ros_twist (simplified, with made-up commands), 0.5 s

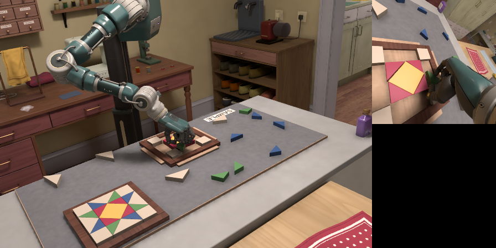R 293 -412 46, 0 0 -100, 100 9 0, 15, tips 17 25 107, 17 67 109, 7 44 69, -10 41 62, -21 39 56. Base. Camera 631 -1502 664, -25 87 -42, 97 23 -9

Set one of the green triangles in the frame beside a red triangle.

twist: {linear: {x: -0.008, y: 0.000, z: -0.015}, angular: {x: 0.00, y: 0.00, z: 0.01}}
gripper: {position: 0.000}
thumb: {thumb_x: 0.000, thumb_y: 0.000, thumb_z: 0.000}
index: {index_x: 0.000, index_y: 0.000, index_z: 0.000}
middle: {middle_x: 0.000, middle_y: 0.000, middle_z: 0.000}
ring: {ring_x: 0.000, ring_y: 0.000, ring_z: 0.000}
little: {little_x: 0.000, little_y: 0.000, little_z: 0.000}
cmd_vel: {linear: {x: 0.000, y: 0.000}, angular: {z: 0.000}}
